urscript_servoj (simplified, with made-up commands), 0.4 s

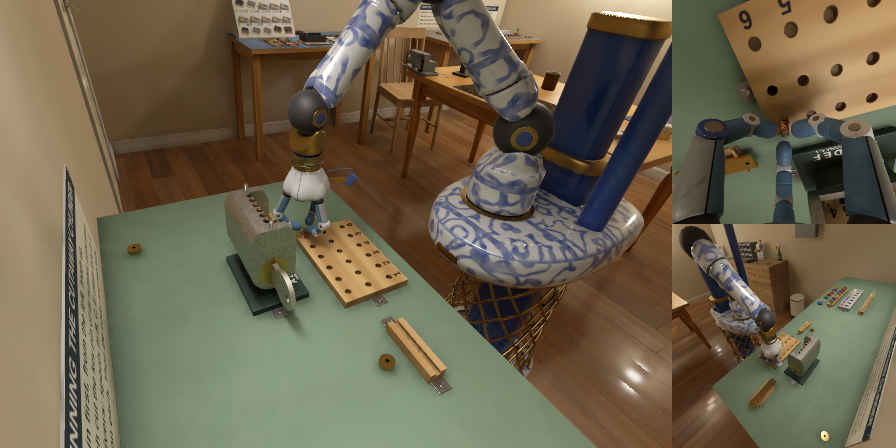R joints 49 38 38 111 -33 44 -33, 469 -140 37, -1 0 -100, 74 67 0, 19, tips 0 -17 133, 15 9 133, -15 9 132. Torso joints 495. Base. Camera 767 443 514, -44 -69 -58, -87 49 7
servoj([0.8588, 0.6611, 0.6713, 1.9306, -0.5843, 0.7623, -0.5798])
rq_move(221)
set_thumb([0.000, -0.017, 0.133])
set_index([0.015, 0.009, 0.133])
set_middle([-0.015, 0.009, 0.132])
set_torso([0.495])
set_base([0.000, 0.000, 0.0000])

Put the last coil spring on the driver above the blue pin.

servoj([0.8429, 0.6759, 0.6543, 1.9341, -0.6012, 0.7404, -0.5635])
rq_move(222)
set_middle([-0.016, 0.009, 0.132])
set_base([0.000, 0.000, -0.0004])
